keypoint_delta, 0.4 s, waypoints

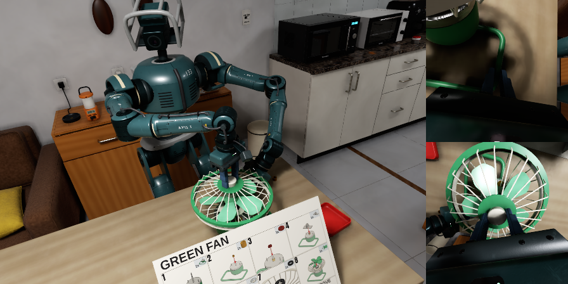R 6 547 668, 1 100 0, -67 1 -74, 38. L 56 740 822, -57 79 -23, -37 0 93, 13. Base. Camera 759, -4 52 85, 100 9 0

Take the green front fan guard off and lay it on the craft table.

R483463492492501492505500507 L499500500490500528511500474 B500500500
